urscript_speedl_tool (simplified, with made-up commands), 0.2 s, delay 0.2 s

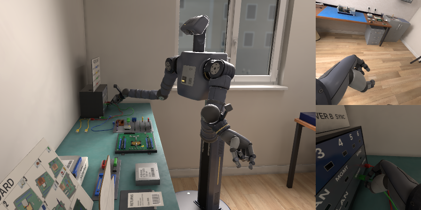R -408 518 2059, -70 71 2, -6 -8 99, 0, tips 12 38 124, 17 54 124, 6 44 70, -10 41 61, -22 39 55. L 307 408 767, -2 70 -72, -97 -19 -16, 17, tips 15 -24 124, 15 -69 125, 6 -43 74, -9 -40 65, -22 -39 59. Base. Camera 577, 0 25 97, 100 -1 0

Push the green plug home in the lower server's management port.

right: speedl(in_tool([-0.003, 0.004, 0.000, 0.00, 0.00, 0.00]), a=5)
right: rq_move(199)
right: set_thumb([-0.002, 0.005, 0.000])
right: set_index([-0.002, 0.023, 0.002])
right: set_middle([0.000, 0.000, 0.006])
right: set_ring([0.000, 0.000, 0.000])
right: set_little([0.000, 0.000, 0.000])
left: speedl(in_tool([0.000, 0.003, -0.002, 0.00, 0.00, 0.00]), a=5)
left: rq_move(210)
left: set_thumb([0.000, 0.000, 0.000])
left: set_index([0.000, 0.000, 0.000])
left: set_middle([0.000, 0.000, 0.000])
left: set_ring([0.000, 0.000, 0.000])
left: set_little([0.000, 0.000, 0.000])
set_base([0.000, 0.000, 0.00])
